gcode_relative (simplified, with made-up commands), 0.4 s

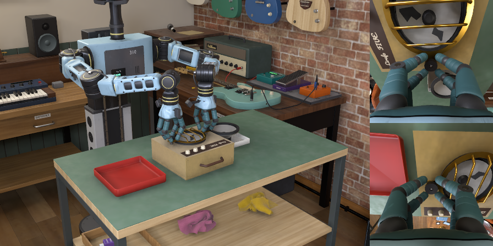R 583 -60 121, 0 0 -100, -5 100 0, 14, tips 19 -15 131, 19 15 131, -19 14 131, -19 -14 131. L 578 106 121, 0 0 -100, -100 3 0, 13, tips 18 15 131, 19 -14 131, -19 -14 131, -19 15 131. Base. Camera 1904 -899 770, -77 53 -36, 57 82 -1

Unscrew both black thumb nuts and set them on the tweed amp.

T1 G91 G1 X-0.5 Y0.0 Z0.7 A0.0 B0.0 C-2.8 S13.4
T2 G91 G1 X0.7 Y-0.1 Z0.0 A0.0 B0.0 C-2.7 S13.1
